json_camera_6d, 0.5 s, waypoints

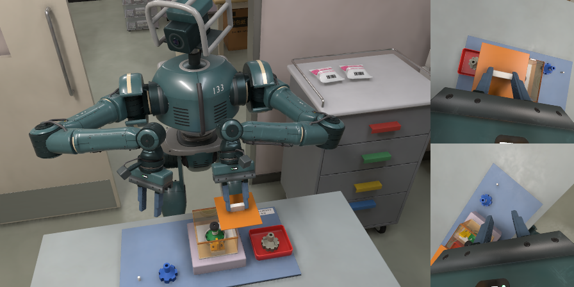R -176 177 1017, -8 94 34, -87 -23 44, 40. L 60 169 1031, 11 99 13, -99 13 -11, 39. Base. Camera 927, -3 -80 -60
{"right": {"position": [-0.176, 0.177, 1.017], "rotation": [-0.488, 0.265, -0.832, -0.869, -0.233, 0.436], "gripper": 0.040}, "left": {"position": [0.060, 0.169, 1.031], "rotation": [0.129, 0.111, -0.985, -0.985, 0.126, -0.115], "gripper": 0.039}, "base": [0.000, 0.000, 0.000]}

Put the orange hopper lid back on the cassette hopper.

{"right": {"position": [-0.232, 0.170, 1.012], "rotation": [-0.259, 0.214, -0.942, -0.963, -0.134, 0.234], "gripper": 0.040}, "left": {"position": [-0.003, 0.193, 1.033], "rotation": [0.129, 0.108, -0.986, -0.986, 0.123, -0.115], "gripper": 0.029}, "base": [0.000, 0.000, 0.000]}
